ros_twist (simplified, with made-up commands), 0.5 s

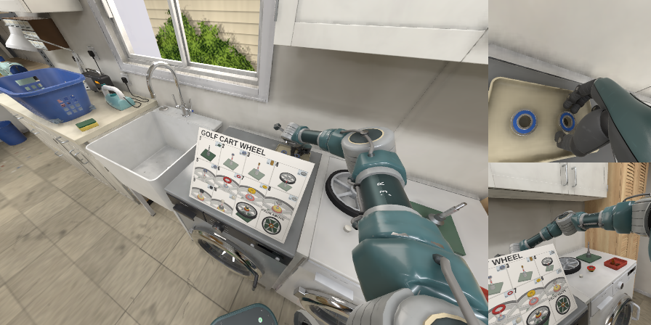R 671 -463 869, 1 -3 -100, 36 -93 3, 38, tips 16 21 124, 24 74 126, 6 74 125, -10 40 66, -21 39 59. Base. Camera 132 -26 1452, 68 -19 -71, -27 -96 0

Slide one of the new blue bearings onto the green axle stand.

twist: {linear: {x: -0.002, y: -0.001, z: 0.003}, angular: {x: 0.00, y: 0.00, z: 0.00}}
gripper: {position: 0.029}
thumb: {thumb_x: -0.001, thumb_y: 0.011, thumb_z: 0.001}
index: {index_x: 0.000, index_y: -0.009, index_z: 0.000}
middle: {middle_x: 0.000, middle_y: -0.011, middle_z: 0.000}
ring: {ring_x: 0.000, ring_y: 0.000, ring_z: 0.000}
little: {little_x: -0.001, little_y: -0.001, little_z: 0.002}
cmd_vel: {linear: {x: 0.000, y: 0.000}, angular: {z: 0.000}}
